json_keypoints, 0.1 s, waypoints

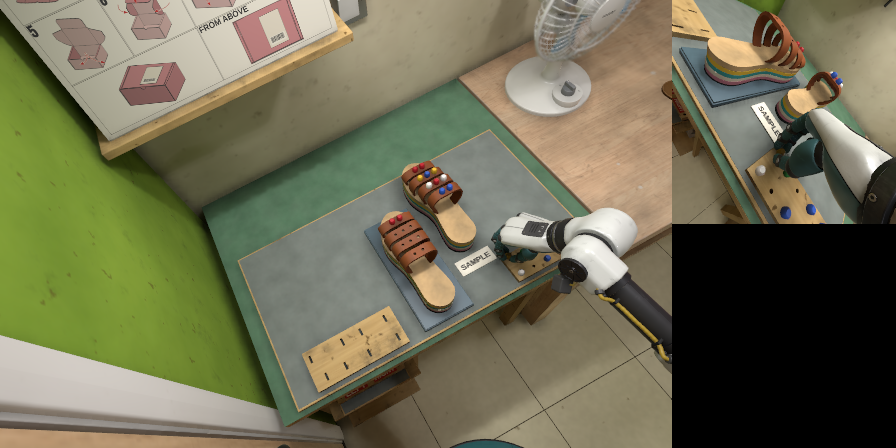R 496 -367 38, 6 2 -100, 95 32 6, 5, tips 15 35 125, 24 55 125, 6 57 125, -10 41 62, -21 40 56. Base. Camera 338 22 896, 47 -16 -87, -58 -79 -17
{"arm": {"points": [488.8, -369.8, 157.7, 483.9, -371.4, 37.2, 507.9, -363.3, 38.8], "thumb": [15.5, 35.3, 124.7], "index": [23.7, 54.6, 125.1], "middle": [6.3, 56.9, 125.0], "ring": [-10.3, 40.9, 61.7], "little": [-21.5, 40.0, 55.9]}, "base": [0.0, 0.0, 0.000]}

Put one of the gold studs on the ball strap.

{"arm": {"points": [489.1, -370.2, 168.0, 486.4, -370.8, 47.6, 505.4, -364.4, 48.8], "thumb": [15.4, 41.4, 122.6], "index": [23.2, 52.8, 124.5], "middle": [6.2, 54.6, 124.2], "ring": [-10.5, 41.2, 61.6], "little": [-21.0, 39.5, 56.3]}, "base": [0.0, 0.4, -0.001]}
